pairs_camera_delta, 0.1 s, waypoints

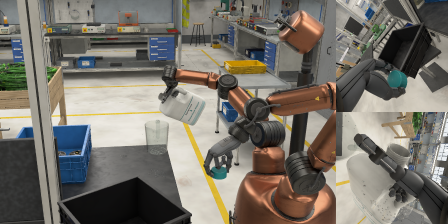R 52 -76 2077, 57 66 49, -51 -19 84, 7, tips 103 3 28, 22 21 70, 4 24 70, -11 33 70. L 152 177 1136, 1 94 33, 96 -10 27, 39, tips 14 -12 104, 20 -64 105, 4 -64 105, -8 -36 47. Camera 897, 0 -94 -33

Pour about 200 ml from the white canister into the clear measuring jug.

R: position x=+1 y=-13 z=-8 rotation rx=-1.4 ry=-0.9 rz=+2.2 grip=+1 thumb thumb_x=+0 thumb_y=+0 thumb_z=+0 index index_x=-1 index_y=+2 index_z=+3 middle middle_x=+0 middle_y=-1 middle_z=+0 ring ring_x=+1 ring_y=-6 ring_z=-19 | L: position x=+1 y=+0 z=-2 rotation rx=+0.0 ry=+0.8 rz=+0.2 grip=-14 thumb thumb_x=+0 thumb_y=-33 thumb_z=-10 index index_x=-2 index_y=+18 index_z=-4 middle middle_x=+1 middle_y=+17 middle_z=-5 ring ring_x=+0 ring_y=+1 ring_z=+1
